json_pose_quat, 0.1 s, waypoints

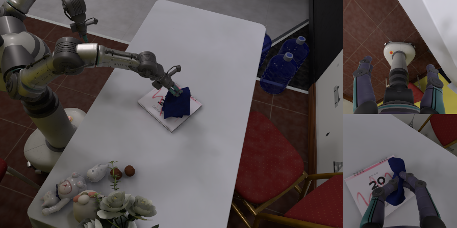R 489 -390 140, 57 -24 -78, -15 -97 19, 0, tips 0 -3 96, 8 5 99, -8 7 95. L 271 16 105, 0 0 -100, 0 -100 0, 83, tips 0 50 96, 8 -49 97, -8 -49 97. Camera 177 -871 868, 28 47 -84, 89 -45 5
{"right": {"position": [0.489, -0.390, 0.140], "rotation": [0.113, 0.943, -0.044, 0.310], "gripper": 0.000, "thumb": [0.000, -0.003, 0.096], "index": [0.008, 0.005, 0.099], "middle": [-0.008, 0.007, 0.095]}, "left": {"position": [0.271, 0.016, 0.105], "rotation": [0.000, -1.000, -0.001, 0.000], "gripper": 0.083, "thumb": [0.000, 0.050, 0.096], "index": [0.008, -0.049, 0.097], "middle": [-0.008, -0.049, 0.097]}}

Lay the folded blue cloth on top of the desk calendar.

{"right": {"position": [0.491, -0.366, 0.109], "rotation": [0.109, 0.942, -0.030, 0.315], "thumb": [0.000, 0.027, 0.068], "index": [0.008, -0.025, 0.077], "middle": [-0.008, -0.013, 0.083]}, "left": {"position": [0.271, 0.016, 0.104]}}
